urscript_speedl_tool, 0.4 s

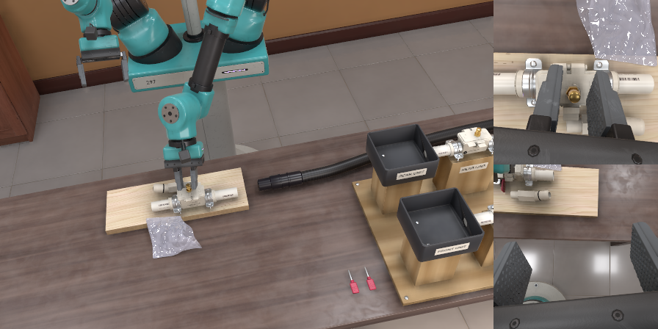R -432 776 1065, 10 71 -69, -93 -18 -31, 94. L -239 980 871, 1 84 -54, -100 0 -2, 26. Camera 1085, -6 73 69, 100 9 0

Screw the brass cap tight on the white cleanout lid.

speedl(in_tool([0.000, 0.000, 0.000, 0.00, 0.00, 0.00]), a=5) # right
rq_move(0) # right
speedl(in_tool([-0.002, -0.003, 0.001, 0.01, -0.45, -0.01]), a=5) # left
rq_move(185) # left
